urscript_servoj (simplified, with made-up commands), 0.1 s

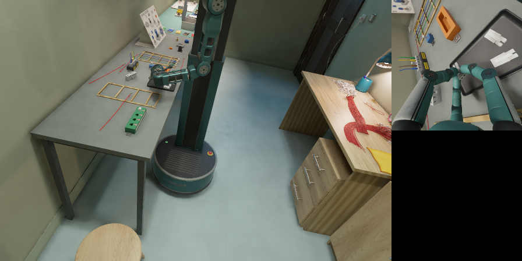R joints 64 -6 82 -88 -96 -76, -19 -300 865, -71 -27 -65, 62 21 -76, 10, tips 0 -6 151, 15 9 152, -15 9 152. Torso joints 765. Base. Camera 1385 130 1620, -78 -5 -62, -20 97 16
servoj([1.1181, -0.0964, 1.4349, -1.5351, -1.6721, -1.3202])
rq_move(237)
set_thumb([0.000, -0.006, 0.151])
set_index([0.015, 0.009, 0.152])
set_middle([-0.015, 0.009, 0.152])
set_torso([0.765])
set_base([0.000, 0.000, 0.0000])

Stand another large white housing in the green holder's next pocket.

servoj([1.0091, -0.1436, 1.6379, -1.3949, -1.7057, -1.4017])
rq_move(254)
set_thumb([0.000, -0.004, 0.150])
set_index([0.005, 0.006, 0.148])
set_middle([-0.005, 0.006, 0.148])
set_base([0.000, 0.000, -0.0001])
